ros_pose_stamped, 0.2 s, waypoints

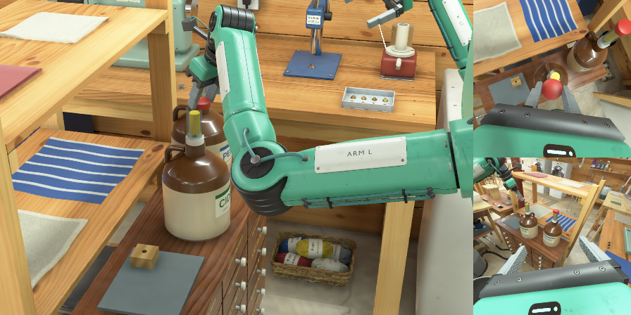R 393 -543 437, 80 48 -36, 59 -76 28, 110. L 682 -103 343, 39 -22 -89, -51 -86 -1, 41. Base. Camera 268 1175 928, 22 -85 -48, -97 -25 0
right_pose: {position: {x: 0.3925, y: -0.5426, z: 0.4368}, orientation: {x: -0.752, y: -0.340, z: -0.560, w: 0.066}}
right_gripper: {position: 0.1100}
left_pose: {position: {x: 0.6822, y: -0.1026, z: 0.3429}, orientation: {x: 0.938, y: -0.257, z: 0.226, w: 0.057}}
left_gripper: {position: 0.0410}
base: {forward: 0.0000, left: 0.0000, turn_left: 0.000}

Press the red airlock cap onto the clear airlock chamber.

right_pose: {position: {x: 0.3927, y: -0.5431, z: 0.4364}, orientation: {x: -0.752, y: -0.340, z: -0.561, w: 0.065}}
left_pose: {position: {x: 0.6995, y: -0.1174, z: 0.3397}, orientation: {x: 0.938, y: -0.257, z: 0.225, w: 0.057}}
left_gripper: {position: 0.0290}
base: {forward: 0.0000, left: -0.0001, turn_left: 0.000}
